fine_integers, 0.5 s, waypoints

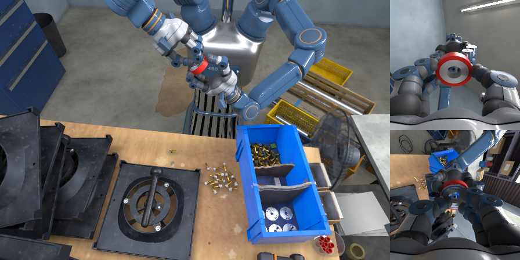R 561 -91 451, 4 71 -70, 0 70 71, 10, tips 0 -16 114, 15 16 117, -15 17 117. L 562 -61 422, -1 -69 73, 0 73 69, 48, tips 0 36 115, 16 -34 116, -16 -34 116. Camera 1078 -18 879, -55 -7 -83, -12 99 0
56089,-9052,45091,210,28596,11957,975,0,-1594,11417,1537,1615,11695,-1498,1667,11698,56186,-6059,42207,7570,-74,-47,4775,0,3615,11486,1581,-3435,11636,-1621,-3405,11631

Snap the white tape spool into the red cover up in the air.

55936,-9014,45180,201,28647,12073,1665,0,-2208,11834,1537,1808,11791,-1501,1716,11730,55944,-6339,42422,7488,-150,-99,3223,0,945,10160,1474,-1143,10746,-1507,-1127,10748
